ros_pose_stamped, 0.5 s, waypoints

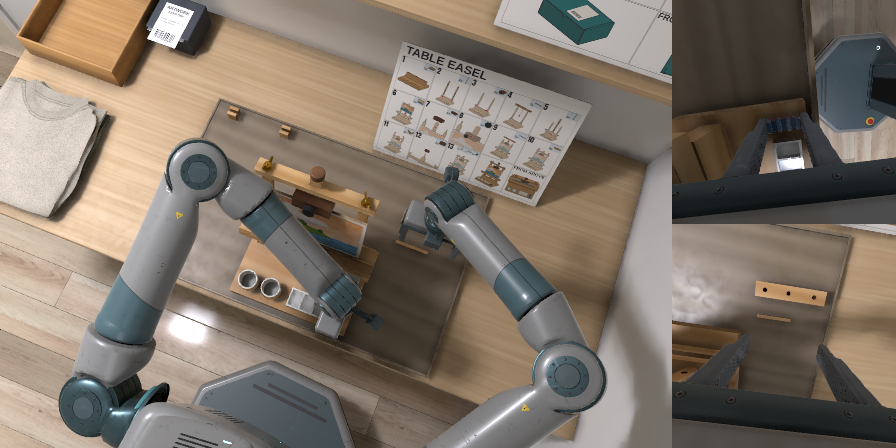R 624 -168 156, 0 0 -100, 7 -100 0, 101. L 415 -52 51, 0 0 -100, -100 -7 0, 49. Camera 235 -135 1455, 25 12 -96, 43 -90 0
right_pose: {position: {x: 0.6244, y: -0.1675, z: 0.1564}, orientation: {x: -0.999, y: -0.037, z: 0.000, w: 0.001}}
right_gripper: {position: 0.1012}
left_pose: {position: {x: 0.4152, y: -0.0523, z: 0.0506}, orientation: {x: 0.732, y: -0.681, z: 0.001, w: 0.002}}
left_gripper: {position: 0.0488}

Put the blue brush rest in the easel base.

right_pose: {position: {x: 0.6250, y: -0.1717, z: 0.1563}, orientation: {x: -0.999, y: -0.037, z: 0.000, w: 0.000}}
left_pose: {position: {x: 0.4150, y: -0.0515, z: 0.0549}, orientation: {x: 0.732, y: -0.681, z: 0.000, w: 0.002}}
left_gripper: {position: 0.0678}
